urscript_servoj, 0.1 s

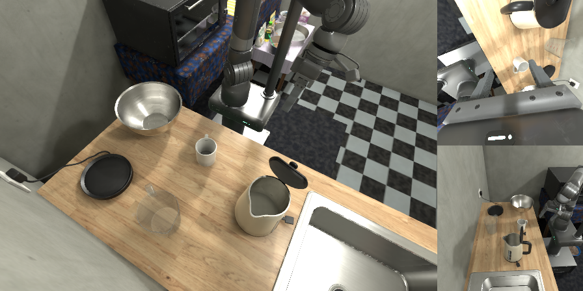R joints -55 -4 -3 94 -19 83 -34, 391 303 339, 32 -10 -94, 95 -3 32, 77. Camera 874 326 772, -48 -24 -84, -50 86 5
servoj([-0.9586, -0.0625, -0.0454, 1.6350, -0.3342, 1.4512, -0.5926])
rq_move(76)

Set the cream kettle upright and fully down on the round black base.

servoj([-0.9577, -0.0164, -0.0246, 1.6411, -0.3654, 1.3882, -0.2309])
rq_move(86)
